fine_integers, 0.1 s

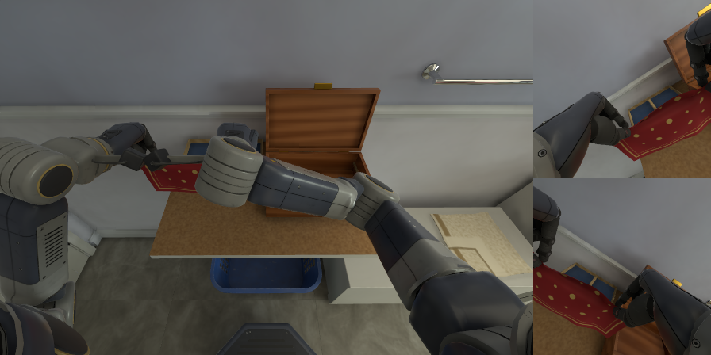R 462 83 245, 34 10 -94, 94 0 34, 0, tips 15 33 125, 17 47 124, 6 45 63, -10 43 56, -22 42 51. L 462 251 246, 34 -10 -94, -94 -1 -34, 0, tips 14 -36 126, 17 -49 125, 6 -45 63, -10 -43 56, -22 -42 51. Base. Head 0 50. Camera 110 2 597, 64 0 -77, 0 -100 0
46190,8273,24524,20504,20962,4653,0,1511,3350,12476,1727,4715,12432,611,4495,6274,-1000,4262,5602,-2168,4167,5067,46207,25066,24579,-20610,20859,-4713,0,1431,-3632,12588,1703,-4871,12474,626,-4490,6283,-990,-4307,5582,-2166,-4166,5056,0,0,0,3,8720

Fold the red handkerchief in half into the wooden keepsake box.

46183,8273,24527,20504,20961,4654,0,1529,4349,12227,1843,3836,12105,611,4468,6335,-1013,4288,5592,-2096,4084,5128,46202,25066,24581,-20611,20857,-4715,0,1596,-5253,12085,1867,-3884,12078,627,-4470,6257,-1002,-4332,5566,-2096,-4085,5125,-15,-14,0,5,8720
